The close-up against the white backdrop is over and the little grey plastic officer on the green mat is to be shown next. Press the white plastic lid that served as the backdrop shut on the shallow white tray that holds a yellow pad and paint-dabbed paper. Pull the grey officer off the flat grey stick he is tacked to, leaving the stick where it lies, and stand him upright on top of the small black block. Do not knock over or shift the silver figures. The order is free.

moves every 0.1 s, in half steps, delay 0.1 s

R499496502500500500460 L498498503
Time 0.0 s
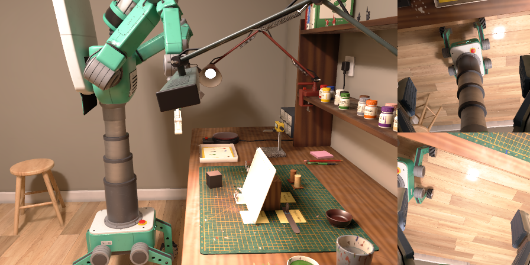C515 R479568519500600500509500400116e463452577 L476554625500600500509500400116e472477707

R512498504498500496460e498498496
R534500508493500490460e490488487
R563500513489500481500e489488491 L497496500
R588498520486502472460e493494502
R603492523484504468461e496500512
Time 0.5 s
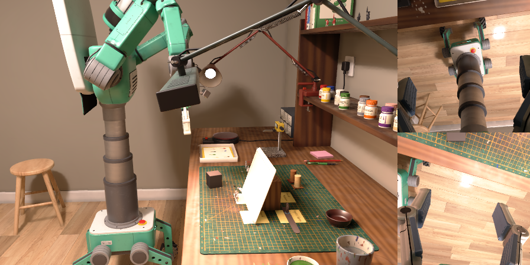C515 R491568521512599493508492401064e461450576 L476554625500600500510500400116e472477707

R606484526483508467500e490490497
R603476526484512465500e485484483
R596470526487514465500e488488486
R587462521487516467500e491494496
R582456518487520467500e495498504
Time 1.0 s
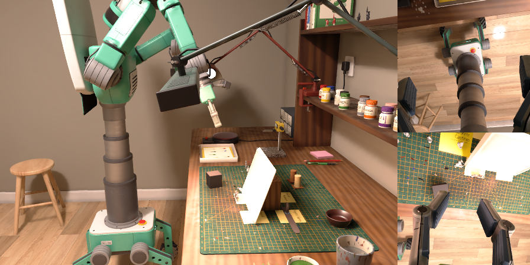C515 R518563528538590477493478403040e457448575 L476554625500600500509500400116e472477707

R574450512489524469500e492494497
R561444506491526473500e492494497
R552438497493528477500e492492491
R543436490494530478500e492490484
R533436480496532479500e491488476
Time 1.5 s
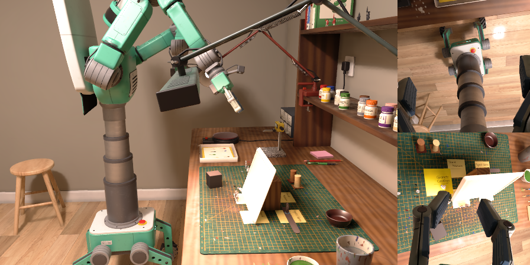C515 R534549528549577459464475410040e454445573 L476554625500600500510500400116e472477707

R523434473495532481500e493490472
R515432464497534485500e492488468
R506432456498536486500e491490466
R499434446499536489500e492490464
R489434439500538490500
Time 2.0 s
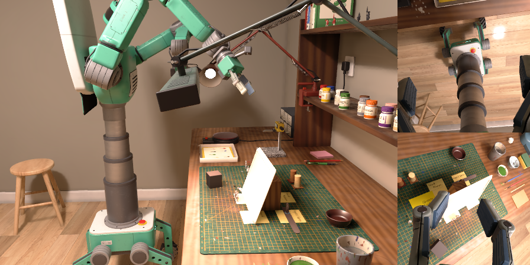C515 R538533517544569443435480427040e450441565 L476554625500600500509500400116e472477707

R487444442500534493500
R485456453501526496500
R489474471501514498500
R493486490500506500500
R496494499
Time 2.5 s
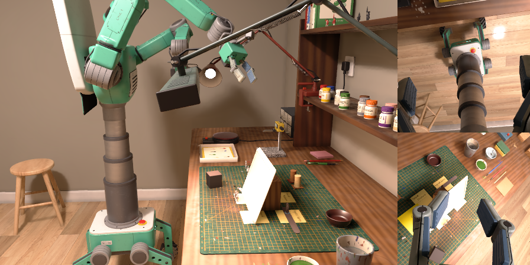C515 R536524506534569436422484440040e448439559 L476554625500600500510500400116e472477707

hold
hold
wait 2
R495492504
hold
hold
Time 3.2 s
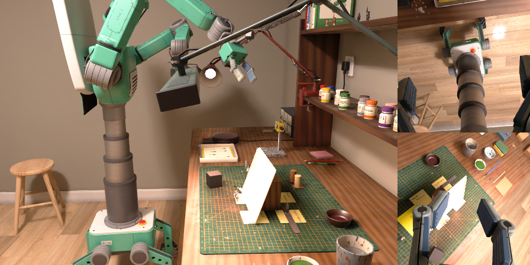C515 R536523506534569436421483441040e447439559 L476554625500600500510500400116e472477707

hold
hold
R498498503 L499500502
R498506503e507514498 L498508503e501514498
R498518503e505528496 L496520502e500526500
R499532502e505540496 L496532502e500540500
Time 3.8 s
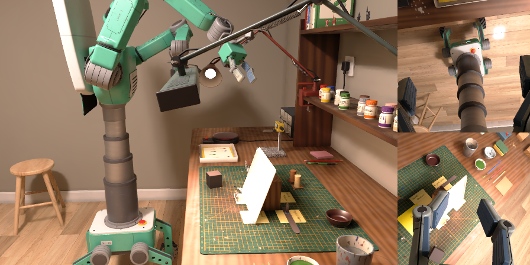C515 R536526507534569436421483441040e448442559 L476557626500600500509500400116e472480707

R497540500e507546498 L499540502e503546500
R497550500e512550501 L499550502e504552498
R498548503e510550503 L499550502e504550498
R498544503e509548502 L498548503e503550500
R496540502e507546500 L498542503e503546500
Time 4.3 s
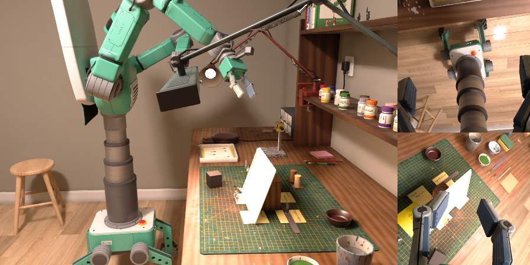C515 R536539507534569436421483441040e448454560 L476570625500600500509500400116e473492707

R496536502e505544496 L496538502e500544500
R498536503e505544496 L499536502e500544500
R499538502e507546498 L499538502e501544498
R499540502e507546498 L499540502e503546500
R498538503e505546496 L499540502e503546500
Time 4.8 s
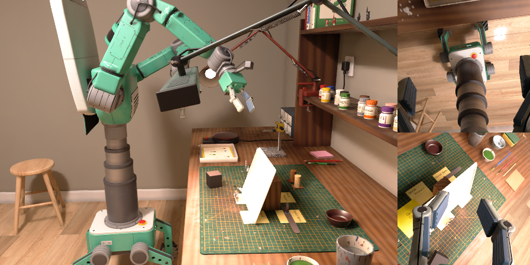C515 R536550507534569436421483441040e449465560 L476581625500600500509500400116e473503707

R496536502e504544498 L497538500e500544500
R496536502e504544498 L496538502e500544500
R497536500e505546496 L498538503e502544501
R499540502e507546498 L499540502e502546501
R499538502e507546498 L499538502e501546498
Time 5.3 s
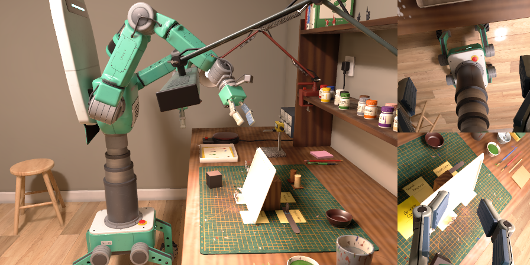C515 R536561507534569436421483441040e448476560 L476592626500600500510500400116e473514707

R498532503e502544494 L497534500e500542500
R496520502e497536490 L498522503e499534502
Re500520493 L498508503
hold
L497498500
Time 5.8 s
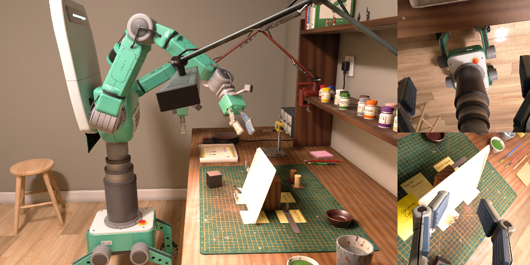C515 R535566507534569436421483441040e447483559 L476597626500600500510500400116e472521707

hold
hold
R499498502
B497494505
B492482516
B487467528
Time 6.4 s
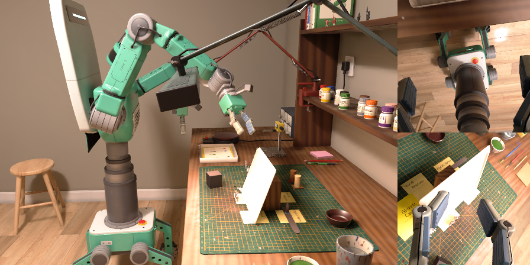C515 R536566507534568436422483440040e448483557 L476598626500600500511500401116e470520705

B482455538
B479448544
R499504489500500500500 B478446546
B480450543
R499496504 B483459537
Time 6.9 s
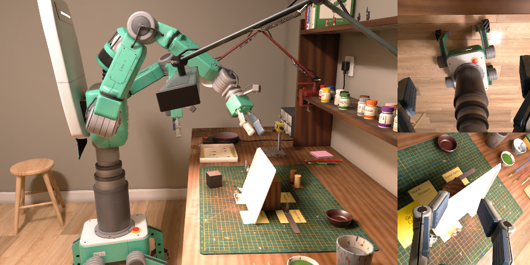C515 R545567502543568441431483429040e451483539 L468597610500600500525500403116e450521688

B488471527
B494486514
hold
hold
hold
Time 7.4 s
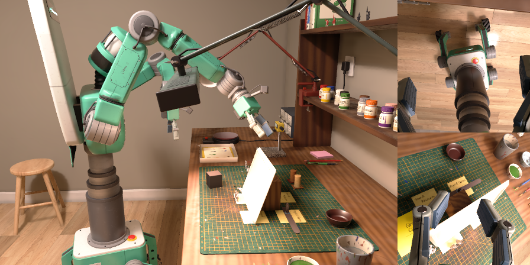C515 R550567502547568444436483425040e452482536 L466597605500600500531500405116e444520685

hold
hold
hold
hold
hold
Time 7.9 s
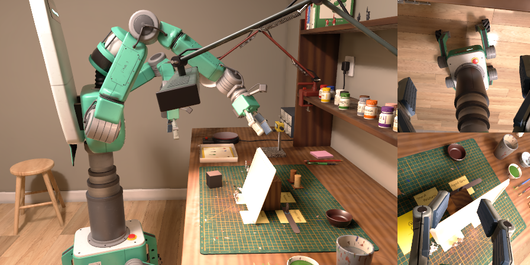C515 R550566502547568444436483425040e453483534 L466597605500600500531500405116e444520684

hold
hold
R492488494508502503500 L492500504494500505500
R488478486516506509500 L486502509486498509500
R484468475521510511500 L480504513476496515500
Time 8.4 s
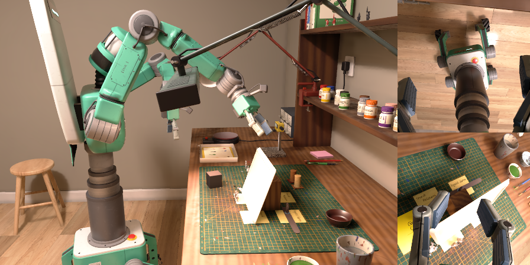C515 R549565501545571446436484425040e452481528 L465598605497600497531498405116e444523687

R482466474525512514500 L478504516471494518500
R484470475525514517500 L480504520470492520500
R486478479522516517500 L487500520471490521500
R490490480516520515500 L496498522471486521500
R495500486510526513500 L505498524471482521500
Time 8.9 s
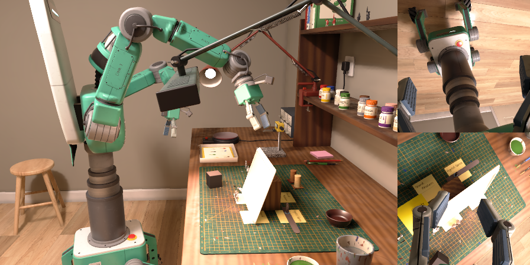C515 R546559495528586458428490431040e452482509 L461599610482594472540480410116e441536705

R502512491504530511500 L514496528474480521500
R505520494500532510500e555528517 L522494530476478522500
R506524495497532510500e559534518 L532494530480476523500
R508526493499534512500e561538522 L540492530483474522500
R506526495499534512500e561540522 L547490531484472521500
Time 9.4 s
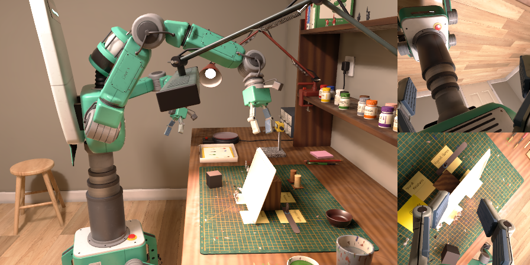C515 R547564492507589455413483453040e464489513 L467598617473581448561472426116e436548717

R506526495497534510500 L554490531486472522500
R505526494497534510500 L562488535487472523500
R506526495497534510500 L566484535487472523500
R506524495497532510500 L571480539490472523500
R505520496497528510500 L574478539490472523500
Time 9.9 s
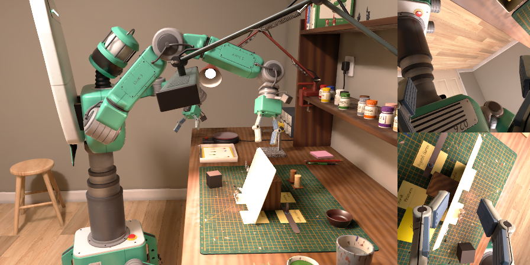C515 R550572490483588455405473483040e478500517 L483595626473568431583480448116e435555720

R502516497500522507500 L576474538490472523500
R501510498499516504500 L578470537489472524500
R498502499500510503500 L581462539487472523500e525526474
L582456540487472523500e530538468
R497496500500500500500 L582450540487472523500e533536460
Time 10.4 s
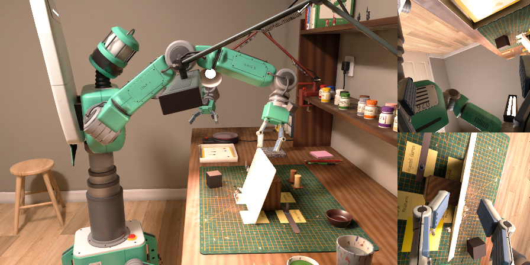C515 R551575490472586458405468498040e484506517 L503589635478556420595494470116e438558716

L578444537487474520500e535522454
L562446530489478517500e531512456
L543456520491484511500e522504464
R496498502 L520478510495492506500e515506477
L505490504
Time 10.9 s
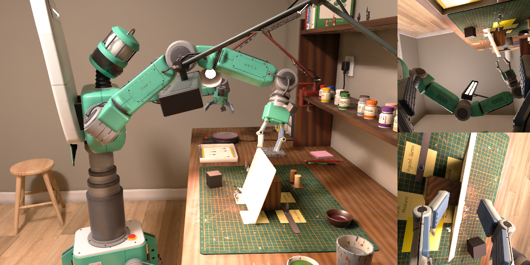C515 R551576489472586458405468498040e484506517 L522576644487544411599510490116e446563706

hold
hold
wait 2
L494496501
R497496500 L494494501
hold
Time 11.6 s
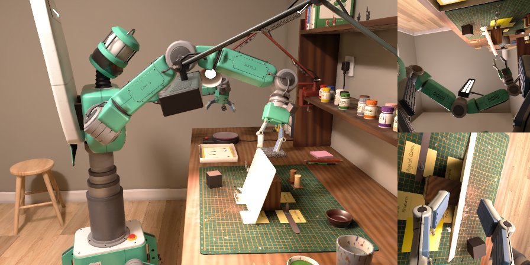C515 R551576489472586458405468498040e484506517 L522576644487544411599510491116e446563706

hold
R497496500
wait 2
R496500499499500502500
R491504498499502504500e513516523
R488508496501502506500e516520545
R490506497502502504500e516524558
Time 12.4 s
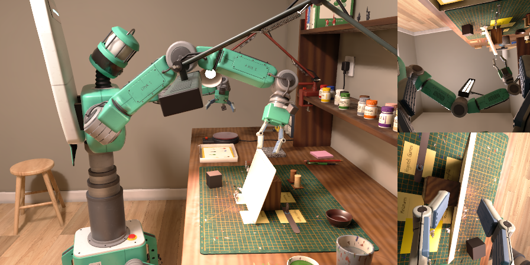C515 R550577489470586458406466499040e485507522 L522575644487544411599510491116e446563706

Re517528561
R499494502e515532562
R502488504498498496500e512530560
R505486506498498493500e509526550
R504486505499498494500e509522534
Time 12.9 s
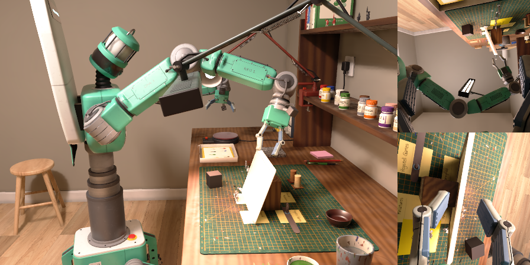C515 R550577488469586459406466499040e487511534 L522575644487544411599510491116e446563706

R502490504500498497500e508516516
Re506512505
hold
hold
R490508500501498496500
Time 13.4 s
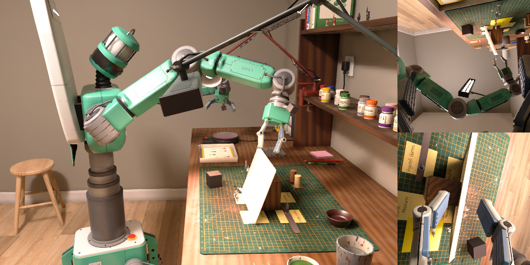C515 R551576489472586458405468498040e487513540 L522575644487544411599510491116e446563706

R484520501500496493500
R480526503500496493500
R483526502500496493500
R483524502500496493500
R484520501500496493500
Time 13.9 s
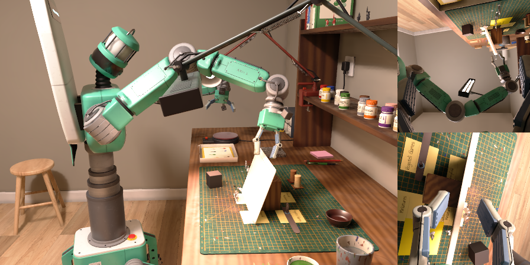C515 R548582489478588458404473494040e483510544 L522575644487544411599510491116e446563706

R489510501
hold
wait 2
R497496500500500500460
hold
hold
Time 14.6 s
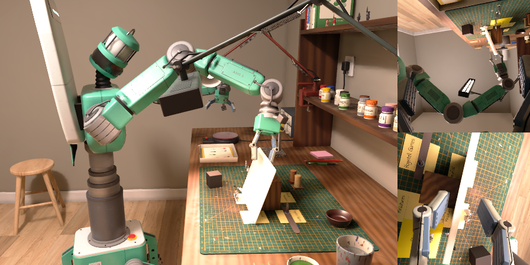C515 R547585489481589458403475493040e482509544 L522575644487544411599510491116e446563706

hold
hold
hold
hold
hold
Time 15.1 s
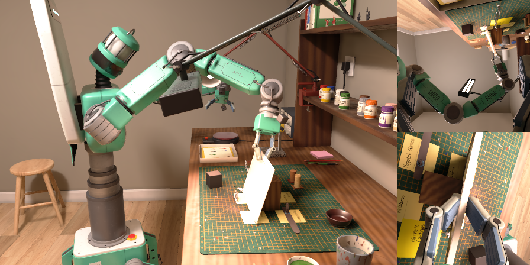C515 R547584489480588458403475493006e483509544 L522575644487544411599510491116e446563706

R500494500
R507472500
R513446500
R512424504499496502500
R507422510495492506500
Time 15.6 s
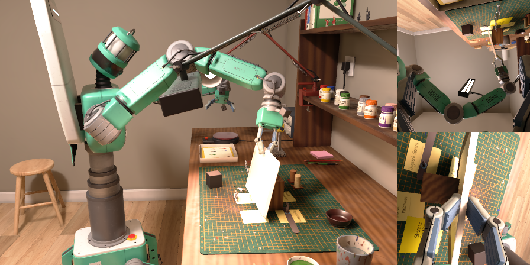C515 R549578489480588458403475493006e482509543 L522575644487544411599510491116e446563706

R493444520493486515500
R478472526492478524500
R469486527489474527500
R467486527489474527500
R468484528489476527500
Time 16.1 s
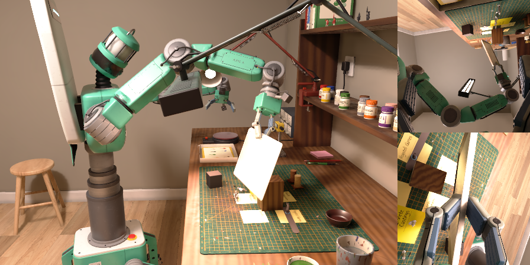C515 R545567495473580446413456477006e479507549 L522575644487544411599510491116e446563706

R468484528491476528500
R469486527491476528500
R469486527489474527500
R470484530489474527500
R468484528491476528500e482490514
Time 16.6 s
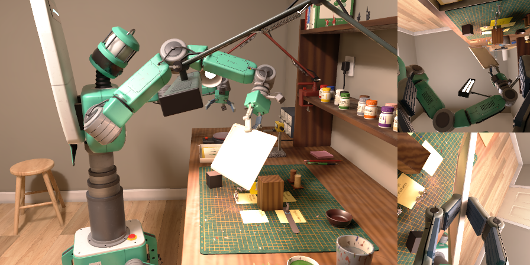C515 R538565502469568434432435465006e475507557 L522575644487544411599510490116e446563706

R469486527491476528500e484480495
R471486525491476526500e483476489
R471486525491476526500e483478489
R471484525491476528500e485478486
R471486525491474528500e488480483
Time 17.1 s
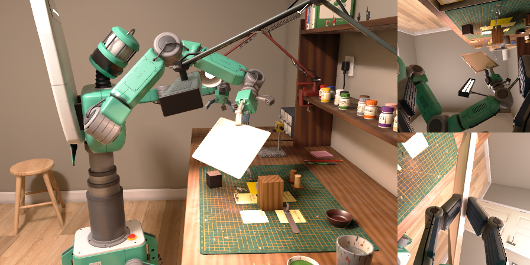C515 R530562509470554421459418459006e468501558 L522575645487543411599510490116e446563706

R471486525491476528500e487480480
R469486527489476527500e488484486
R471486528489476527500e486488499
R471486528491476528500e485488496
R472486527491476528500e485488496
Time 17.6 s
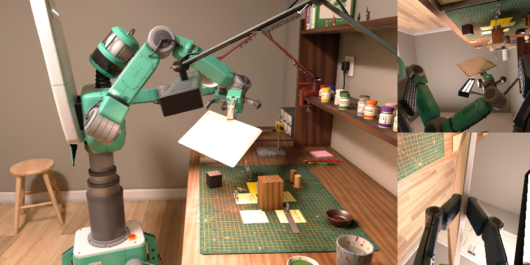C515 R523559516478539411491408462006e462495555 L522575644487544411599510490116e446563706

R472486524491474528500e481490505
R471486525489474527500e477492513
R469486527489476527500e485490496
R472486527491476526500e489488489
R473488525492476527500e484490498
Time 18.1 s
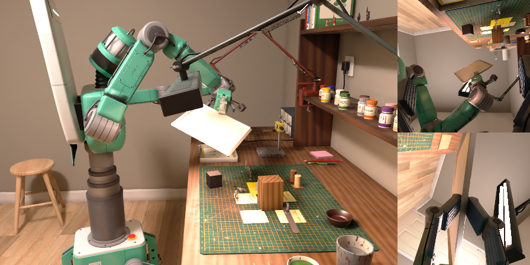C515 R516555524494526404525407473006e454489554 L522575645487543411599510490116e446563706

R474490528491476526500e480492507
R474494531493474522500e484490498
R476498535495472519500e489488484
R479502537499472514500e489490489
R482508539499472512500e486494499
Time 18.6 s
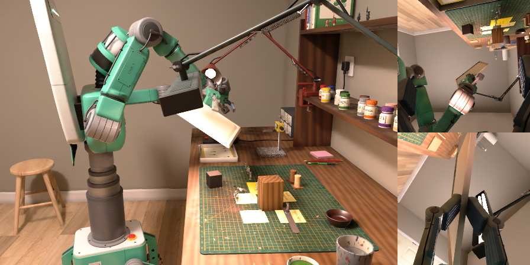C515 R510555532511521403546412486006e449486553 L522575645487543411599510490116e446563706

R484512543501470508500e494494495
R486516547504468505500e501496486
R489520550507468500500e500496490
R490526553510468497500e507500490
R492528557511466496500e517502488
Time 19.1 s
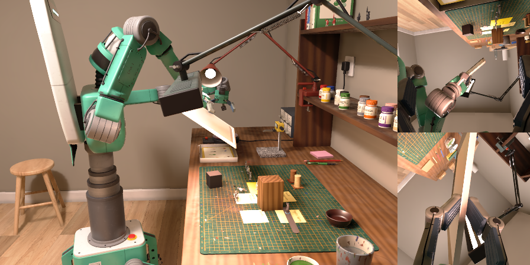C515 R506560547540526412552415499006e446484550 L522575645487543411599510490116e446563706

R493532558512464494500e512504497
R495532556513464493500e510506503
R493532558515466494500e524510498
R492532560515466494500e524510501
R495532559515464494500e512510514
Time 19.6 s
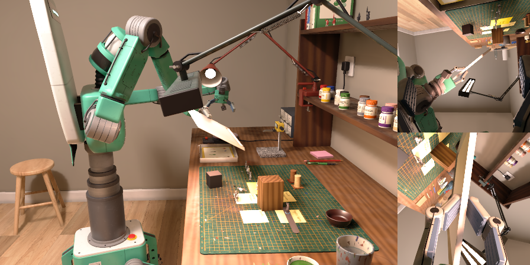C515 R505568561565532431547412504006e449485549 L522575645487543411599510491116e446563706

R494532561513464493500e503510522
R492532560513464493500e519516515
R492532560513464493500e535522507
R493532558515466494500e529520512
R493532558515466494500e515518524
